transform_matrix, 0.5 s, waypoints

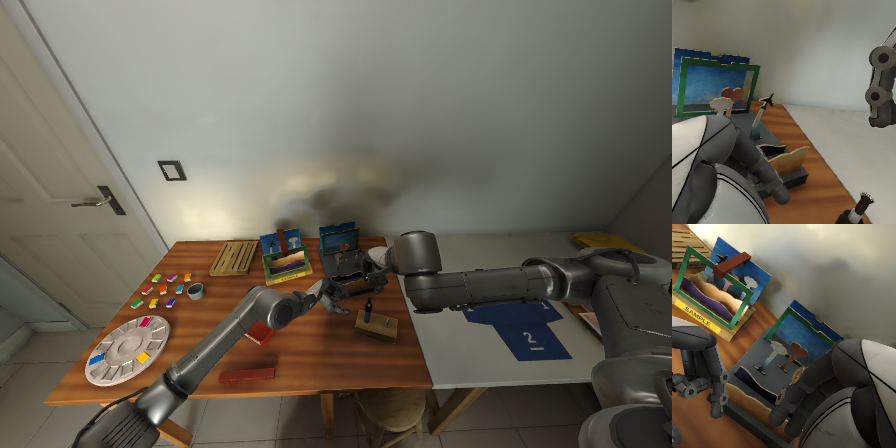R 522 -199 229, 0 0 -100, 99 13 0, 30, tips 15 28 134, 26 74 135, 7 74 135, -11 43 71. L 541 -129 129, -20 -76 -62, -97 26 0, 22, tips 14 -24 134, 16 -77 135, 7 -47 80, -11 -43 71. Base. Camera 141 -19 726, 79 -16 -59, -19 -98 0
right matrix: -0.125 0.992 0.002 0.522 0.992 0.125 0.000 -0.199 0.000 0.002 -1.000 0.229; gripper: 0.030; thumb: 0.015 0.028 0.134; index: 0.026 0.074 0.135; middle: 0.007 0.074 0.135; ring: -0.011 0.043 0.071
left matrix: -0.158 -0.967 -0.201 0.541 -0.598 0.256 -0.759 -0.129 0.786 0.000 -0.619 0.129; gripper: 0.022; thumb: 0.014 -0.024 0.134; index: 0.016 -0.077 0.135; middle: 0.007 -0.047 0.080; ring: -0.011 -0.043 0.071
base: 0.000 0.000 0.000

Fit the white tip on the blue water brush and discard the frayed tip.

right matrix: -0.125 0.992 -0.004 0.521 0.992 0.125 0.001 -0.198 0.002 -0.004 -1.000 0.221; thumb: 0.014 0.027 0.134; index: 0.026 0.073 0.136; middle: 0.006 0.074 0.135
left matrix: -0.158 -0.967 -0.201 0.537 -0.599 0.256 -0.759 -0.138 0.785 0.000 -0.619 0.119; gripper: 0.013; thumb: 0.015 -0.033 0.133; index: 0.017 -0.070 0.134; ring: -0.011 -0.044 0.071
